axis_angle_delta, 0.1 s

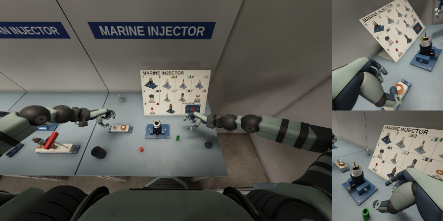R 419 -112 142, -20 66 -72, 95 30 2, 27, tips 13 12 104, 12 67 105, 6 37 62, -8 34 56. L 422 286 156, -17 -39 -90, -92 40 1, 21, tips 14 -16 91, 14 -63 92, 6 -37 62, -8 -34 55. Base. Head 0 54. Camera 126 0 677, 58 0 -82, 0 -100 0

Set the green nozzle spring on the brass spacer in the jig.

right position: -0.9 1.4 -4.2; rotation: -0.55 -0.17 0.82 8.6; gripper: 2.7; thumb: 0.0 0.0 0.0; index: 0.0 -0.1 0.0; middle: 0.0 0.0 0.0; ring: 0.0 0.0 0.0
left position: 0.0 0.0 0.0; rotation: 0.94 0.02 0.35 0.1; gripper: 2.1; thumb: 0.0 0.0 0.0; index: 0.0 0.0 0.0; middle: 0.0 0.0 0.0; ring: 0.0 0.0 0.0
base: 0.0 0.0 0.0
